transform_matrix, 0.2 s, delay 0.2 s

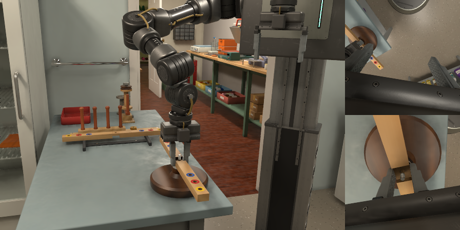R 470 -228 900, 0 0 -100, -70 72 0, 30. L 317 0 1215, 0 0 -100, 0 100 0, 110. Base. Camera 1265 197 1300, -84 -48 -27, -50 87 1
right matrix: -0.715 -0.699 0.001 0.470 -0.699 0.715 -0.002 -0.228 0.001 -0.002 -1.000 0.900; gripper: 0.030
left matrix: -1.000 -0.001 0.000 0.317 -0.001 1.000 0.000 0.000 0.000 0.000 -1.000 1.215; gripper: 0.110
base: 0.000 0.000 0.000

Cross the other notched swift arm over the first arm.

right matrix: -0.715 -0.699 0.000 0.470 -0.699 0.715 -0.003 -0.227 0.002 -0.002 -1.000 0.904; gripper: 0.042
